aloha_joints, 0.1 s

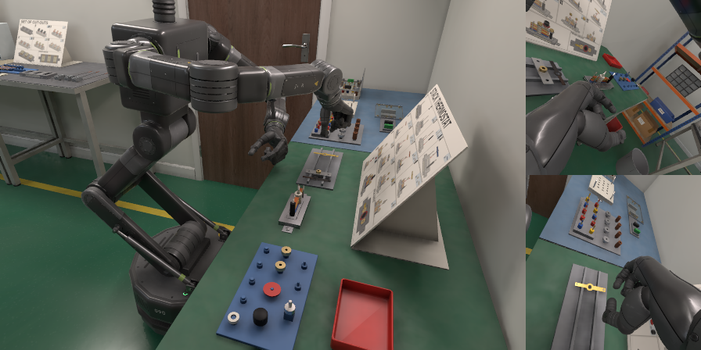R joints 95 26 -94 82 102 -51 -18, 547 -12 98, 0 0 -100, 35 94 0, 8, tips 17 30 106, 18 63 107, 6 43 74, -9 40 66, -21 39 59. L joints 53 27 -81 104 75 -9 60, 368 -152 69, -42 -88 -21, -90 43 0, 19, tips 15 -23 125, 15 -71 125, 6 -44 74, -10 -40 66, -21 -39 60. Torso joints 254. Base. Camera 628 -962 491, -25 83 -50, 95 30 1
[0.929, 0.472, -1.409, 1.820, 1.311, -0.157, 1.044, 0.20, 0.015, -0.023, 0.125, 0.015, -0.071, 0.125, 0.006, -0.044, 0.074, -0.010, -0.040, 0.066, -0.021, -0.039, 0.060, 1.659, 0.459, -1.644, 1.425, 1.780, -0.885, -0.322, 0.08, 0.017, 0.030, 0.106, 0.018, 0.063, 0.107, 0.006, 0.043, 0.074, -0.009, 0.040, 0.066, -0.021, 0.039, 0.059, 0.254, 0.000, 0.000, 0.000]

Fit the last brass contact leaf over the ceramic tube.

[0.929, 0.472, -1.408, 1.820, 1.310, -0.157, 1.044, 0.21, 0.015, -0.023, 0.125, 0.014, -0.071, 0.125, 0.006, -0.044, 0.075, -0.010, -0.041, 0.066, -0.021, -0.039, 0.060, 1.620, 0.359, -1.590, 1.293, 1.855, -0.957, -0.518, 0.09, 0.018, 0.030, 0.106, 0.018, 0.063, 0.107, 0.006, 0.044, 0.075, -0.009, 0.040, 0.066, -0.021, 0.039, 0.060, 0.254, 0.000, 0.000, 0.000]
